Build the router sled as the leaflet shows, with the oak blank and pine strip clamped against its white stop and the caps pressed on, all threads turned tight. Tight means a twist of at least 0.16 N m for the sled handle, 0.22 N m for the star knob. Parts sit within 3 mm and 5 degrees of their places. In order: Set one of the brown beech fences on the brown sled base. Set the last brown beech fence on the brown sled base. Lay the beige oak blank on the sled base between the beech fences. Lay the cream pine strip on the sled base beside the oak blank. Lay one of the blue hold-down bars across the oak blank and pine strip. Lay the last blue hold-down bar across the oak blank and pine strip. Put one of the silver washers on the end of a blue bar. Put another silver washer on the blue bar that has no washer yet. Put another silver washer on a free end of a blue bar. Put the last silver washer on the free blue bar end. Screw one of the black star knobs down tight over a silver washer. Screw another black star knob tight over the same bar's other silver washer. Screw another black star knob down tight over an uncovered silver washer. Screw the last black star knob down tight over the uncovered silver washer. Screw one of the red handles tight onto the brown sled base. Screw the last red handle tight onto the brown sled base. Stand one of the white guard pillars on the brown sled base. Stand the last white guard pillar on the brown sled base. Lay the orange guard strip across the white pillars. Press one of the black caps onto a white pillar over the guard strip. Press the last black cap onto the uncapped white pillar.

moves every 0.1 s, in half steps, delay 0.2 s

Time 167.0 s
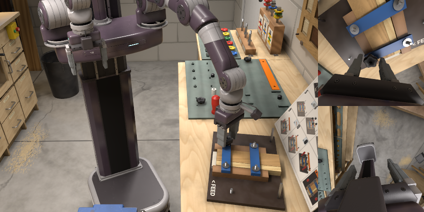C533 R437621496499600501408500462094e410514536 L548679467499600501426500433049e524580517

L500496500499416498500
L498498501500396500500
L499498503500390500500
L499498503500388500500
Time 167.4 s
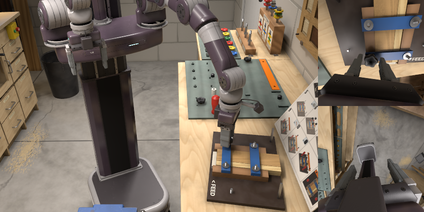C533 R437621496499600501408500462094e410514536 L548678467499600501476501403049e524580517

L498498501500388500500
L498498501500386500500
L499498503500386500500
L499498503500388500500
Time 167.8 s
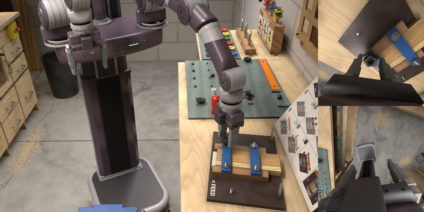C533 R437621496499600501408500462094e410514536 L548678467499600501558501418049e524580517

L498498501500388500500
L498498501500386500500
L499498503500388500500
L499496503500386500500
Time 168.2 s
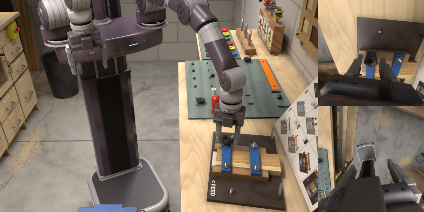C533 R437621496499600501408500462094e410514536 L548679467499600501599501490049e524580517

L498496501500388500500
L498498501500388500500
L499498503500388500500
L499498503500388500500
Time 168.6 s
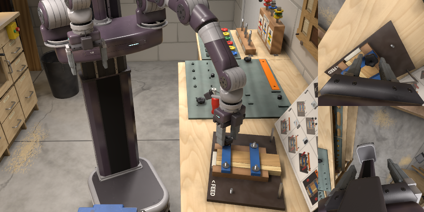C533 R437621496499600501408500462094e410514536 L548678467499600501572500569049e524580517

L498498501500386500500
L498498501499388498500
Re501502497 L499498503499388498500e502494495
L497498504500386500500
